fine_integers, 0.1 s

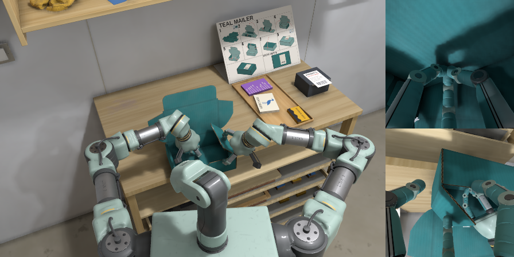R 526 -104 93, 48 34 -81, -13 94 32, 81, tips 0 -51 147, 41 23 147, -43 20 146. L 596 30 16, 26 -23 -94, -3 97 -25, 0, tips 0 1 144, 4 -7 145, -5 -6 147. Base. Camera -382 19 1061, 73 1 -68, -4 -100 -5
52599,-10410,9327,-505,25764,4725,8097,0,-5134,14687,4125,2299,14673,-4260,1960,14640,59598,3009,1574,-957,28584,-3583,0,0,145,14379,443,-672,14494,-533,-607,14669,0,0,0

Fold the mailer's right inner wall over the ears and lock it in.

52391,-8932,7800,-1084,25728,5280,9521,0,-5034,14687,4725,2799,14673,-4960,2960,14640,59713,2965,430,-956,28598,-3581,4248,0,-2320,12549,-2801,1647,11373,2819,1676,11230,1,8,2
